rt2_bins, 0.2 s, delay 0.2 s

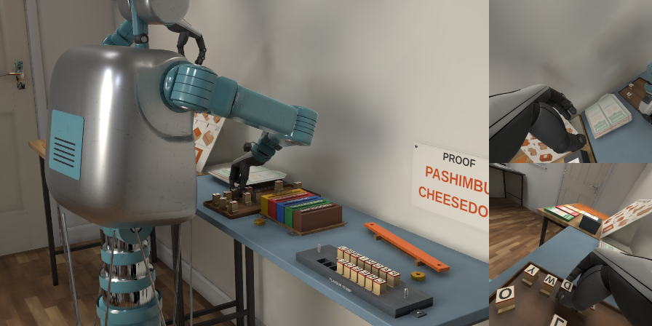R 425 61 38, -34 5 -94, 15 99 0, 9, tips 15 30 124, 15 64 126, 7 44 74. L 412 250 429, 0 0 -100, -100 0 0, 39, tips 15 -19 124, 24 -74 125, 6 -74 125. Base. Camera -729 -1403 589, 61 75 -24, 77 -64 -3

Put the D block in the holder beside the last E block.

0 128 128 128 128 128 128 255 128 128 128 128 127 127 128 128 128 128 128 128 128 128 128 150 128 128 128 128 128 128 128 128 128 128 128 128
